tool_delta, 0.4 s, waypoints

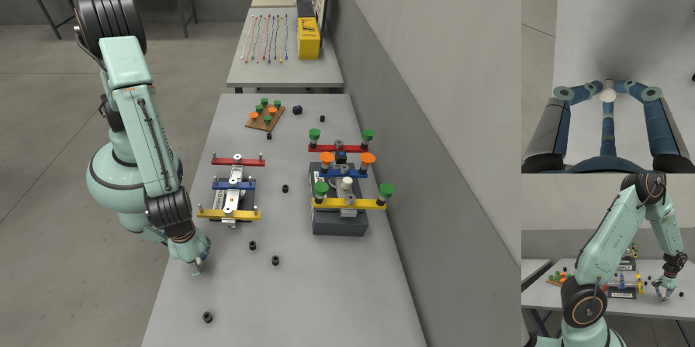R -197 685 323, 0 100 0, 98 0 -21, 21, tips 0 -18 147, 16 9 146, -17 10 147. Base. Camera 723, -2 73 69, 100 3 0

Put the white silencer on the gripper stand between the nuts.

R550511431500500444485t500506498i492495496m509494496 B500500500
